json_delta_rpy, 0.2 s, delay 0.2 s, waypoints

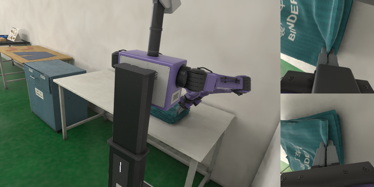R 506 -99 87, 5 50 -86, -8 -86 -50, 7. L 366 -85 87, 4 39 -92, -9 -92 -39, 7. Base. Camera -790 -483 696, 78 50 -38, 57 -82 9

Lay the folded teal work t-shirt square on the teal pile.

{"right": {"position": {"x": -1.9, "y": -4.4, "z": -0.2}, "rotation": {"roll": 0.6, "pitch": 0.0, "yaw": 0.3}, "grip": 0.08}, "left": {"position": {"x": -2.4, "y": -5.6, "z": -1.1}, "rotation": {"roll": 0.0, "pitch": -0.1, "yaw": 0.0}}}
